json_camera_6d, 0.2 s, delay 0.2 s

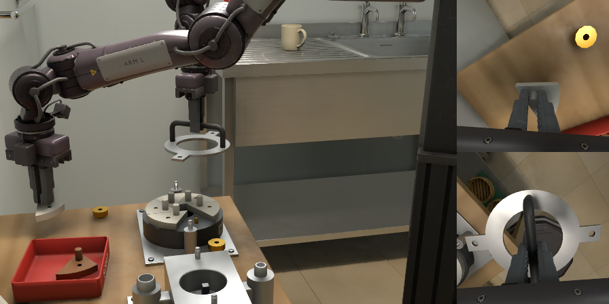R -68 -57 1246, 0 95 32, 35 -30 89, 11. L -345 83 1069, 0 94 33, 92 13 -36, 10. Base. Camera 490, 0 -95 -32
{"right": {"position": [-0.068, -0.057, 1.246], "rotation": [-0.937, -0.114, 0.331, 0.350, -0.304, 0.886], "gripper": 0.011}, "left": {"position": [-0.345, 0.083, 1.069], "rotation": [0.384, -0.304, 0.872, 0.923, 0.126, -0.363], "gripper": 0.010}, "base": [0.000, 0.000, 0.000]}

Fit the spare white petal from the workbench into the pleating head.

{"right": {"position": [-0.068, -0.058, 1.246], "rotation": [-0.937, -0.114, 0.331, 0.350, -0.304, 0.886], "gripper": 0.000}, "left": {"position": [-0.326, 0.057, 1.055], "rotation": [0.384, -0.304, 0.872, 0.923, 0.126, -0.363], "gripper": 0.000}, "base": [0.000, 0.000, 0.000]}
